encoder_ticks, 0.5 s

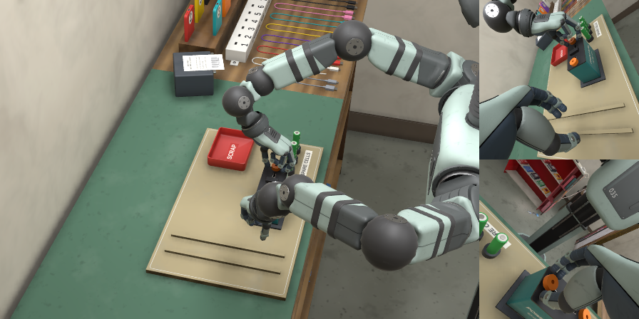R joints 117 -6 19 61 -30 -91 -127, 479 -46 965, 0 0 -100, -100 8 0, 28, tips 12 18 105, 20 60 106, 6 58 105, -8 35 50. L joints 141 54 39 116 32 -18 -79, 471 198 1000, 0 0 -100, -57 82 0, 34, tips 13 -16 104, 20 -62 105, 5 -62 105, -8 -34 55. Torso joints 721. Base. Camera 265 1357 2236, 16 -73 -66, -97 -23 2
3380,1978,2269,2743,1710,1009,604,28,12,18,105,20,60,106,6,58,105,-8,35,50,3648,2661,2487,3365,2416,1841,1151,34,13,-16,104,20,-62,105,5,-62,105,-8,-34,55,721,0,0,2048

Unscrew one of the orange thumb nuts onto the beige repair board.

3482,2177,2343,3027,1889,1424,959,28,13,19,105,20,60,106,6,59,105,-8,34,56,3649,2662,2486,3365,2417,1841,1150,33,13,-15,104,20,-63,105,5,-62,105,-9,-34,56,721,0,0,2048
